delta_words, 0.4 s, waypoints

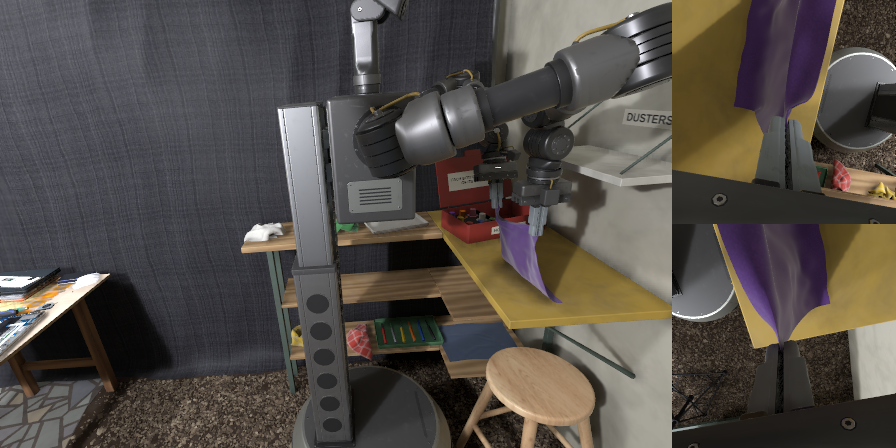R 453 351 773, 0 100 0, 100 0 0, 2. L 451 352 983, 0 95 -32, -100 0 0, 2. Base. Camera 548, -3 36 93, 100 8 0

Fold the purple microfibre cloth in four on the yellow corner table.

R right 5 up 26 near 17 tipaway 0 close 2 L right 5 up 26 near 10 tipnear 11 close 2 B500500500
